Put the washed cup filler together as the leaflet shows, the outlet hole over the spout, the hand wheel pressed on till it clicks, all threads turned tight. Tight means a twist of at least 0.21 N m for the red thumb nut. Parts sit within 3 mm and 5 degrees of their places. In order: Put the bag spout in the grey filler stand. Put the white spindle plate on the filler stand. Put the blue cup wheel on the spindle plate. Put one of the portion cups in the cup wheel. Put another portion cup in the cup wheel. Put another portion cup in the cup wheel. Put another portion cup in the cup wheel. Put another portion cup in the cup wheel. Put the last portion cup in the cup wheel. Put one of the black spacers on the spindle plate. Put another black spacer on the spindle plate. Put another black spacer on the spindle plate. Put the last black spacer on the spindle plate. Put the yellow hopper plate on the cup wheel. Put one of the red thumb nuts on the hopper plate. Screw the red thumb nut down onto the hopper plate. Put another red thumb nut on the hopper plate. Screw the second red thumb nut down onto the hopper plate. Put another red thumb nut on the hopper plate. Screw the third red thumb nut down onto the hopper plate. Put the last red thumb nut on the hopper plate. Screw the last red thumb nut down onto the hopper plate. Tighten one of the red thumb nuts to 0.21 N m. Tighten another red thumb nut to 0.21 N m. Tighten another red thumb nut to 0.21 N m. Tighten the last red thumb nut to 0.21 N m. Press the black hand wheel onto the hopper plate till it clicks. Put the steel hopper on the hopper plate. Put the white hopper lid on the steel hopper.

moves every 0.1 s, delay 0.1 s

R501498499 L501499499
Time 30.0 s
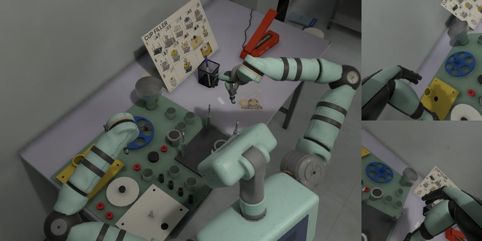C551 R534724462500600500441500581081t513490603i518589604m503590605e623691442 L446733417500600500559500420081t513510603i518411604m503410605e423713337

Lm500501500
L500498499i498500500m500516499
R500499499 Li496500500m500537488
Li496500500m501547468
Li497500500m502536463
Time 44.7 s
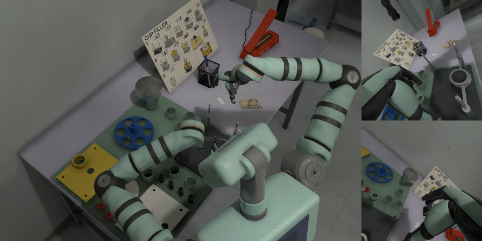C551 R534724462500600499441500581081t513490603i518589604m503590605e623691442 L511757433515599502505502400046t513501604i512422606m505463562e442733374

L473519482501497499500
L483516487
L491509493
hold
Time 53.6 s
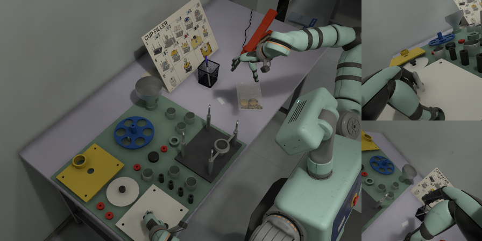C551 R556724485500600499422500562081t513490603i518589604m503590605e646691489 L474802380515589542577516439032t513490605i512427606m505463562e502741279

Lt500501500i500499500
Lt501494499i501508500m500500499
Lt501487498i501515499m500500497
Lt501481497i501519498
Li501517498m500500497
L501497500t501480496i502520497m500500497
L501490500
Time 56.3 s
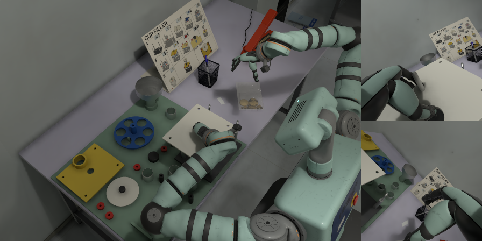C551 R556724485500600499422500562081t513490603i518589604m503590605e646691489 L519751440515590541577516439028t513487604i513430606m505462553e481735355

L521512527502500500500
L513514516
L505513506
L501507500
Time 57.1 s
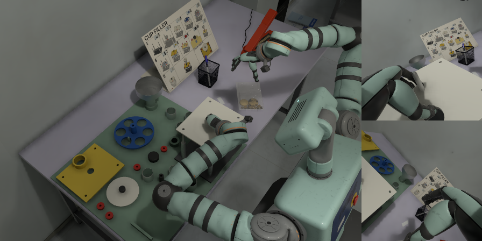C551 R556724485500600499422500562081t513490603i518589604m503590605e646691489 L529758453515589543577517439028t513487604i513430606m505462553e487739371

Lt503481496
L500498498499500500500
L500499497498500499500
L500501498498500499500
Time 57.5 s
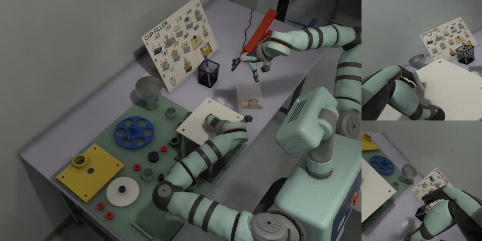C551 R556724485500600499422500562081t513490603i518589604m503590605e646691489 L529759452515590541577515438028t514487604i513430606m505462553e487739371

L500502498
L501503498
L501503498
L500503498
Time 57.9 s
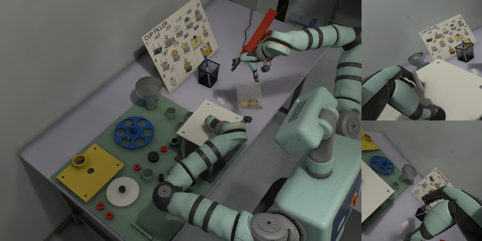C551 R556724485500600499422500562081t513490603i518589604m503590605e646691489 L529761452516590540577514438028t515487604i513431605m505462553e487740370

L500503499t500480496i501519497
L500498499500500500500
hold
L500498499
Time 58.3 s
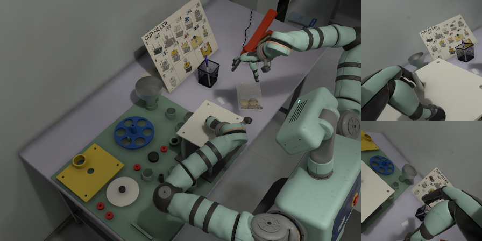C551 R556724485500600499422500562081t513490603i518589604m503590605e646691489 L529761452515590541577515438028t514487604i513431605m505462553e487741370

hold
hold
hold
L501496499
L501494499
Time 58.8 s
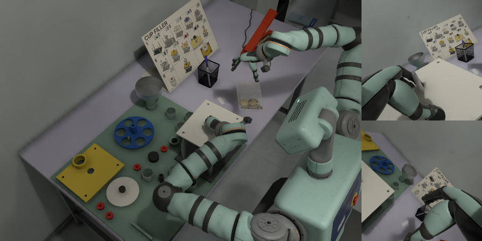C551 R556724485500600499422500562081t513490603i518589604m503590605e646691489 L529761452515590541577514438028t514487604i513431605m505462553e487740370

L501494498
L501494498
hold
L500497498500500500500
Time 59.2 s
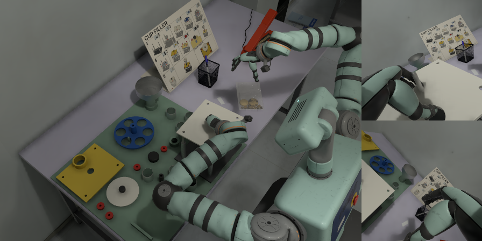C551 R556724485500600499422500562081t513490603i518589604m503590605e646691489 L530759452516590540577514438028t514487604i512431605m505462553e487739371

hold
hold
Lt499481496
hold
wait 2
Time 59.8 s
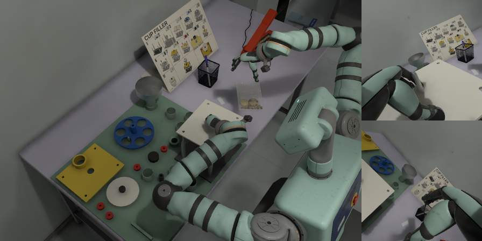C551 R556724485500600499422500562081t513490603i518589604m503590605e646691489 L529759452516590540577514438028t513487604i512431605m505462553e487739371

L500498498
hold
hold
L501496498502502498500
L501494499503505497500
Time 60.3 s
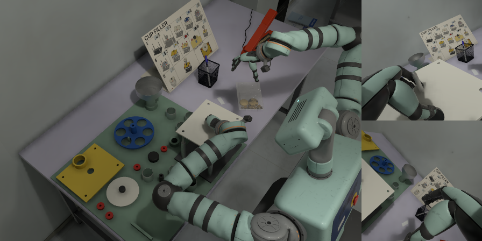C551 R556724485500600499422500562081t513490603i518589604m503590605e646691489 L529759452516590540577514438028t512487604i512431605m505462553e487739370

L500495499
hold
L500498499501500500500
hold
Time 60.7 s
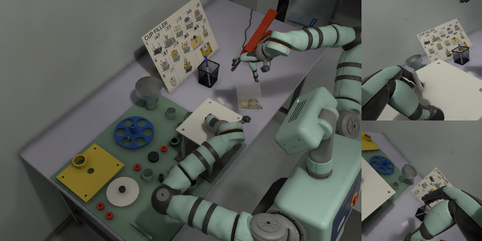C551 R556724485500600499422500562081t513490603i518589604m503590605e646691489 L530758452520589541575513435028t512487604i512431605m505462553e486741369

hold
L501498498t502481496
hold
L502500498
L501501498
L501502498
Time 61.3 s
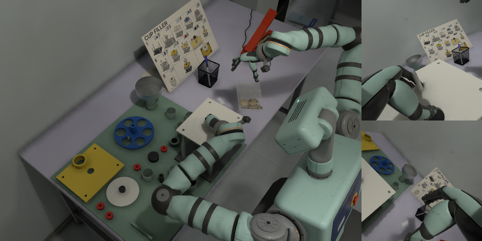C551 R556724485500600499422500562081t513490603i518589604m503590605e646691489 L530759452520588542575514435028t512487604i512431605m505462553e486741368

L501503499
L500503499
L500502498
L500502498
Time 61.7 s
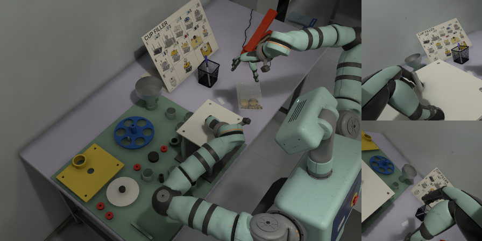C551 R556724485500600499422500562081t513490603i518589604m503590605e646691489 L530761452520588542575514435028t512487604i512431605m505462553e486743368

L500503498
L501503498
L501502499
L500502499
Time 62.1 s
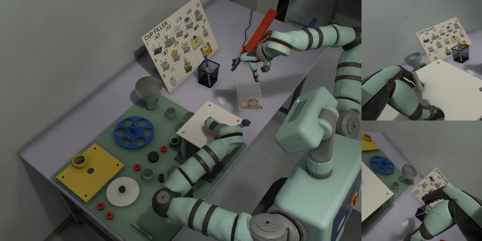C551 R556724485500600499422500562081t513490603i518589604m503590605e646691489 L530763452520588542575514435028t512487604i512431605m505462553e486745368

L500501499500499501500
hold
L500499498501500500500
L499499497
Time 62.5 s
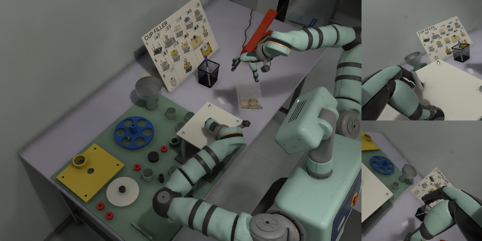C551 R556724485500600499422500562081t513490603i518589604m503590605e646691489 L530764453519589542575514436028t512487604i512431605m505462553e487745368

L500498497
L502498497
L503498498
L502498500
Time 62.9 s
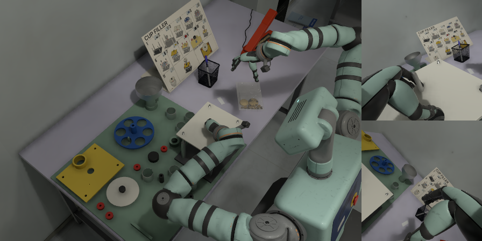C551 R556724485500600499422500562081t513490603i518589604m503590605e646691489 L530765452520588543575514436028t512487604i512431605m505462553e487746367

L501498500
L500499499
L500501499
L500502498
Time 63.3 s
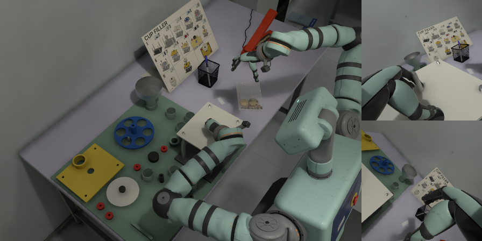C551 R556724485500600499422500562081t513490603i518589604m503590605e646691489 L530765453520588543575514436028t512487604i512431605m505462553e487746368

L500503498
L500503498
L501503498
L501503498
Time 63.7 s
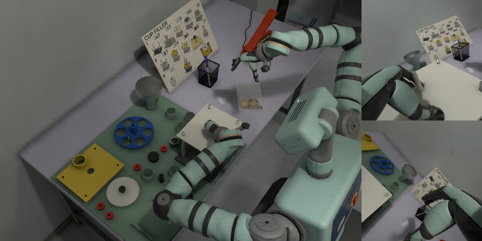C551 R556725485500600499422500562081t513490603i518589604m503590605e646691489 L530767452520588542575514436028t512487604i512431605m505462553e487748367

L501503498
L500503498
L500503499
L500503499
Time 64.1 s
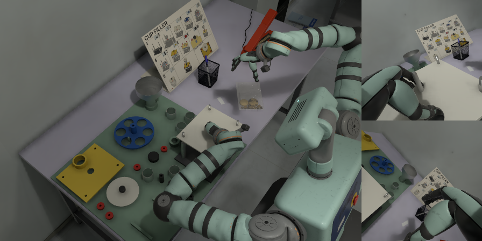C551 R556724485500600499422500562081t513490603i518589604m503590605e646691489 L530769452520588543575514436028t512487604i512431605m505462553e487749367

L501503498
L501503498
L500503498
L500503499
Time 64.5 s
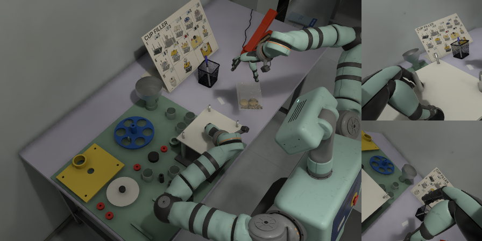C551 R556724485500600499422500562081t513490603i518589604m503590605e646691489 L530772452520588543575514436028t512487604i512431605m505462553e487751366

L501503499
L501503498
L500503498
L500503498
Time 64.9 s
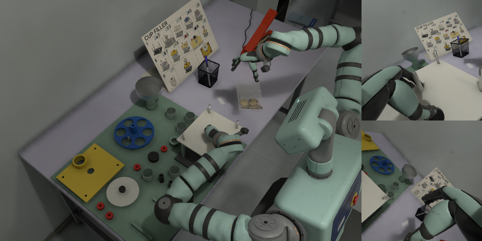C551 R556724485500600499422500562081t513490603i518589604m503590605e646691489 L530774452520588543575514436028t512487604i512431605m505462553e488753366

L501503499
L501503499
L500503498
L500503498
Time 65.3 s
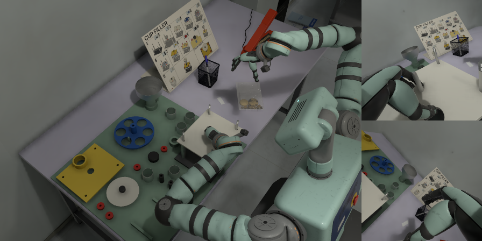C551 R556724485500600499422500562081t513490603i518589604m503590605e646691489 L530776452520588543575514436028t512487604i512431605m505462553e488755366

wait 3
L500499499t501490499i501510500
Lt500499500i500501500
Lt500501500i500499500
L501498499t500501500i500499500
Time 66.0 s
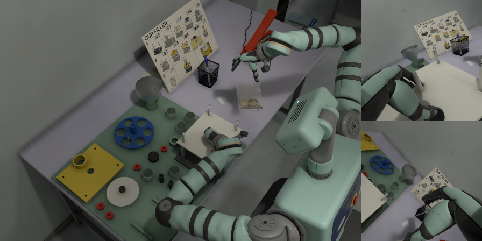C551 R556724485500600499422500562081t513490603i518589604m503590605e646691489 L530778452520588543575514436030t512488605i512429605m505462553e488756365

Lt500502500i500498500
Lt500502500i500498500
Lt500508500i500494500m500501504
Lt500507500i500496500m500500505
Li500499500m500500505
Lm500500505
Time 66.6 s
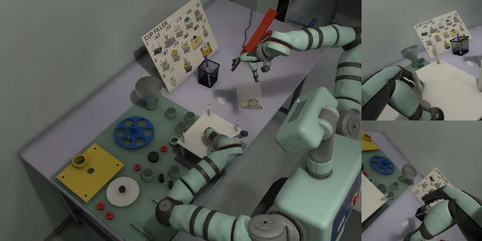C551 R556724485500600499422500562081t513490603i518589604m503590605e646691489 L530778452520588543575514436039t512495605i512424605m505463556e488756365

Lm500500504
Lm500501504
L500494498t500499500
L500486498
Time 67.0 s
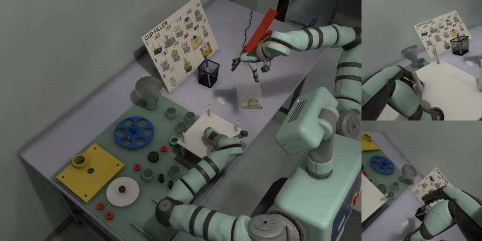C551 R556724485500600499422500562081t513490603i518589604m503590605e646691489 L530778452520588543575514436040t512497605i512425605m505463561e488756365

L495479500499500500500
L488473502498501501500
L478470504496502503500
L468471505492503505500
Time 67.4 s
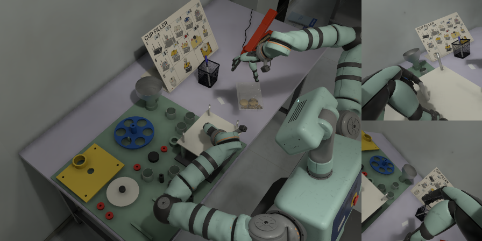C551 R556724485500600499422500562081t513490603i518589604m503590605e646691489 L527770453519589541575514435039t512496605i512425605m505464562e487750366

L464476506491504505500
L466483506493504504500
L472490505496502503500
L481497502
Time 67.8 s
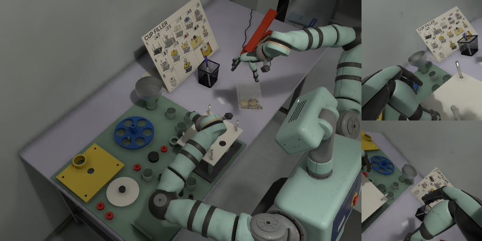C551 R556724485500600499422500562081t513490603i518589604m503590605e646691489 L512760456515594529570511430039t512496605i512425605m505464562e484739364

L489500500
L496500499500500500500
L500499499
hold
